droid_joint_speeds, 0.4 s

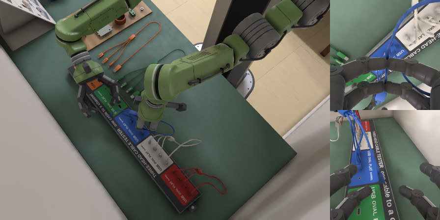R joints 19 13 36 29 97 -97 21, 632 -144 79, 36 84 -41, 92 -40 1, 87, tips 18 -46 147, 18 57 147, -18 28 146, -18 -28 146. L joints -18 17 51 39 141 126 7, 594 -1 139, 7 -13 -99, 86 52 0, 0, tips 18 8 131, 18 -5 132, -18 -7 132, -18 7 132. Torso joints 735. Base. Camera 829 185 980, -32 -17 -93, -61 79 6

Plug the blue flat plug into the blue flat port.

[0.02, 0.03, -0.01, -0.01, -0.06, 0.08, 0.03, 0.31, 0.000, 0.000, 0.000, 0.000, 0.000, 0.000, 0.000, 0.000, 0.000, 0.000, 0.000, 0.000, -0.03, 0.04, -0.05, 0.01, -0.02, -0.03, 0.17, 1.00, 0.000, 0.000, 0.000, 0.000, 0.000, 0.000, 0.000, 0.000, 0.000, 0.000, 0.000, 0.000, 0.000, 0.000, 0.000, 0.000]
